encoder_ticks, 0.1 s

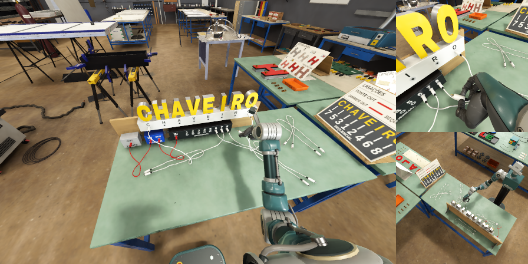R joints 14 20 17 106 16 -84 64, 570 -350 140, 43 45 -78, 48 -85 -22, 1, tips 17 34 106, 19 56 108, 7 45 65, -10 42 58, -22 41 52. Torso joints 768. Base. Head -11 46. Camera 132 -20 670, 68 -14 -72, -20 -98 0
2206,2276,2241,3254,2232,1096,2782,1,17,34,106,19,56,108,7,45,65,-10,42,58,-22,41,52,768,0,0,2048,1918,2569

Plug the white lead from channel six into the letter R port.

2248,2247,2223,3231,2137,1075,2868,0,17,38,104,20,51,105,7,45,65,-10,42,57,-21,41,52,768,0,0,2048,1918,2569
